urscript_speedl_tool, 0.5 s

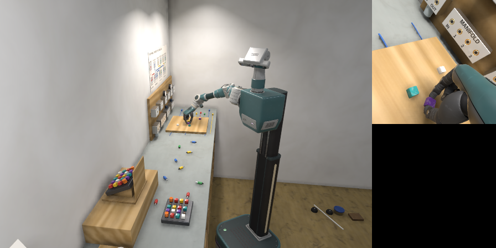R 17 825 2014, 0 100 0, -95 0 -30, 5, tips 15 32 124, 16 60 125, 7 43 73, -10 40 65, -21 39 59. Base. Camera 866, 0 39 92, 100 0 0

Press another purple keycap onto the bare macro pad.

speedl(in_tool([0.002, 0.001, -0.038, 0.00, 0.00, 0.00]), a=5)
rq_move(255)
set_thumb([0.002, 0.012, -0.004])
set_index([0.002, -0.009, -0.003])
set_middle([0.000, 0.000, -0.007])
set_ring([0.000, 0.000, -0.008])
set_little([-0.001, 0.002, -0.006])
set_base([0.000, 0.000, 0.000])
